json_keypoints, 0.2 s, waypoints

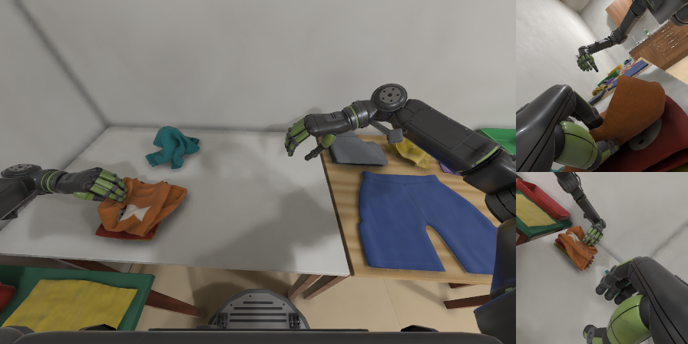R 463 -113 963, -3 43 -90, -7 90 43, 42, tips 15 18 124, 21 75 125, 4 75 125, -12 76 121, -28 78 109. L 389 409 850, 2 -65 -76, -2 76 -65, 3, tips 20 -33 125, 21 -53 126, 8 -50 126, -13 -48 122, -28 -50 110. Base. Camera 100 1 1296, 66 0 -75, 0 -100 0
{"right": {"points": [466.1, -165.1, 1071.1, 464.6, -141.3, 949.5, 460.5, -85.2, 976.5], "thumb": [15.0, 18.0, 124.5], "index": [21.1, 75.1, 125.5], "middle": [3.7, 75.5, 125.3], "ring": [-12.3, 75.9, 121.4], "little": [-28.0, 77.7, 109.0]}, "left": {"points": [387.2, 487.7, 940.9, 389.1, 417.8, 842.7, 389.4, 400.5, 857.7], "thumb": [19.8, -33.4, 124.9], "index": [21.4, -52.8, 126.4], "middle": [7.5, -49.9, 126.5], "ring": [-12.6, -47.8, 121.8], "little": [-27.8, -49.7, 109.5]}, "base": [0.0, 0.0, 0.000]}

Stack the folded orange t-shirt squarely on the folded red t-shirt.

{"right": {"points": [466.1, -165.0, 1071.1, 464.6, -141.1, 949.5, 460.5, -85.1, 976.5], "thumb": [14.9, 18.2, 124.5], "index": [21.2, 75.7, 124.9], "middle": [3.7, 76.3, 124.7], "little": [-28.2, 77.3, 109.5]}, "left": {"points": [387.2, 492.3, 944.6, 388.9, 428.5, 841.5, 389.5, 402.0, 863.7], "thumb": [14.8, -25.4, 124.9], "index": [21.4, -66.8, 126.4], "middle": [5.5, -66.9, 125.5], "ring": [-12.6, -65.8, 121.8], "little": [-28.8, -71.7, 110.5]}, "base": [-0.1, 0.0, 0.000]}
